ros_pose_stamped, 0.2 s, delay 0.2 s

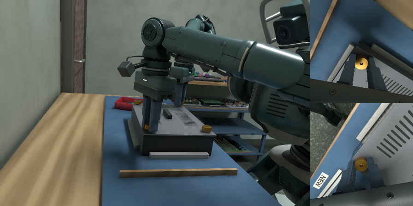R 385 -101 91, 0 0 -100, 64 77 0, 23. L 534 135 89, 0 0 -100, 33 -94 0, 22. Base. Camera 648 643 272, -22 -94 -24, -97 20 10
right_pose: {position: {x: 0.3847, y: -0.1006, z: 0.0907}, orientation: {x: 0.342, y: 0.940, z: -0.001, w: 0.001}}
right_gripper: {position: 0.0230}
left_pose: {position: {x: 0.5342, y: 0.1345, z: 0.0887}, orientation: {x: 0.985, y: 0.170, z: 0.000, w: 0.000}}
left_gripper: {position: 0.0221}
base: {forward: 0.0000, left: 0.0000, turn_left: 0.000}

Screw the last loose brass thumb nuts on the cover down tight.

right_pose: {position: {x: 0.3837, y: -0.1014, z: 0.0906}, orientation: {x: 0.714, y: 0.700, z: -0.005, w: -0.002}}
right_gripper: {position: 0.0003}
left_pose: {position: {x: 0.5349, y: 0.1352, z: 0.0907}, orientation: {x: 0.962, y: -0.272, z: 0.000, w: 0.001}}
left_gripper: {position: 0.0000}
base: {forward: 0.0000, left: 0.0001, turn_left: 0.000}
